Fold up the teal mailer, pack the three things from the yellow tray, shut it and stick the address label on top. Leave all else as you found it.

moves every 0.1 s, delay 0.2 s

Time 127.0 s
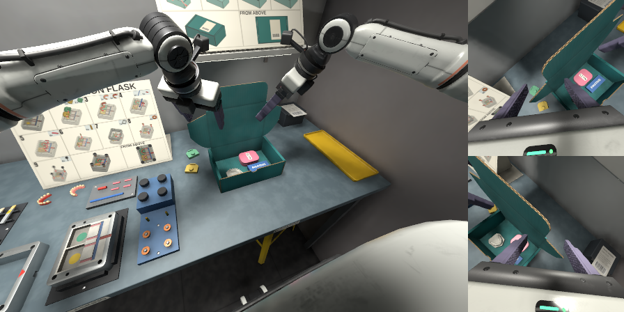C544 R529574377462585537559491580097e610530302 L478575358505585553597510476097e420526271 E478544

R502497493493516507487 L503497494499484490494
R502497494493515507500 L503498494499484490500
R502498494493515507496 L502498494499484490496
R501498494493516507500 L502498495499484490500
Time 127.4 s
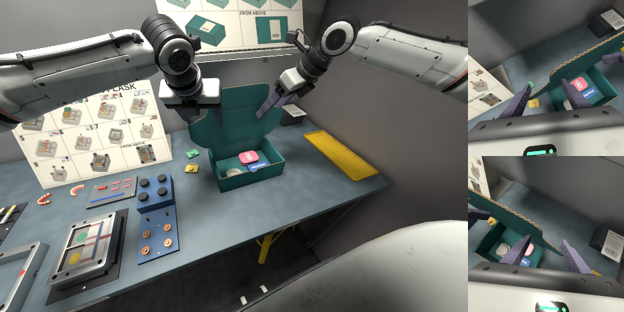C544 R530574374462584538576505565081e612531301 L479574356504584553600495499081e420527271 E478544

R500499494493516507496 L503499496499484490496
R500499494493516507500 L503500496499484490500
R500500494492516508495 L504500496499484490495
R500500495493516507500 L504500497499484490500e501498500
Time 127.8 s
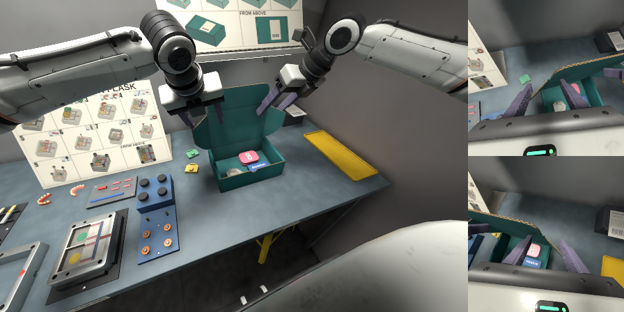C544 R530573372462584538588519544073e613531300 L480573354505584553595480523074e419527271 E478544

R500501495493515506500 L504500497500485490500
R500501496494512505500 L503500497500488492500
R500500497496509504500 L502501498499491495500
L502500499499495497500
